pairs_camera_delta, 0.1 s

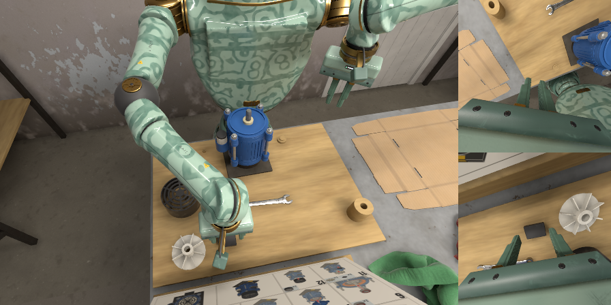R -5 206 598, 2 59 81, -99 12 -6, 58. L 265 -132 607, 1 59 81, -88 -37 29, 16. Base. Camera 1483, -2 -59 -81

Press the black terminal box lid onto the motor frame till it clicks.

R: position x=-1 y=+11 z=+15 rotation rx=-0.4 ry=+0.5 rz=+0.3 | L: position x=+0 y=+0 z=+0 | base forward=+0 left=+0 turn_left=+0.0
